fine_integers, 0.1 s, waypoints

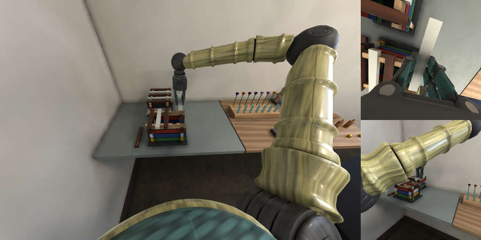R 720 -326 211, 1 0 -100, -38 -93 0, 24. Base. Head -26 41. Camera 126 -38 623, 68 -33 -66, -44 -90 0
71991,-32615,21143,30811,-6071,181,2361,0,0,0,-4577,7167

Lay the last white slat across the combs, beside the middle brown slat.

66278,-27133,21078,30924,-5695,22,1576,22,1,2,-4529,7158
